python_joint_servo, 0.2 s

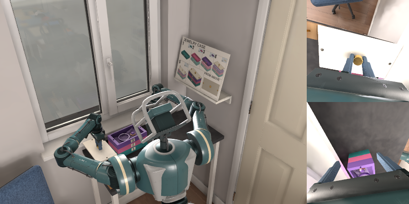R joints 94 32 -81 63 -77 95 113, 574 -185 164, -5 27 -96, -98 -18 0, 110. L joints 90 43 -84 93 90 -97 -30, 496 210 115, 0 1 -100, 99 16 0, 25. Torso joints 251. Base. Camera -859 457 1240, 78 -36 -52, -43 -90 -2
right.servo_j([1.636, 0.560, -1.414, 1.107, -1.350, 1.664, 1.978])
right.gripper.move(0.110)
left.servo_j([1.575, 0.746, -1.461, 1.627, 1.576, -1.692, -0.525])
left.gripper.move(0.025)
torso.move(0.251)
base.move(0.000, 0.000, 0.000)

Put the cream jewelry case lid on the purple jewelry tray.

left.servo_j([1.616, 0.728, -1.434, 1.608, 1.607, -1.745, -0.503])
left.gripper.move(0.000)
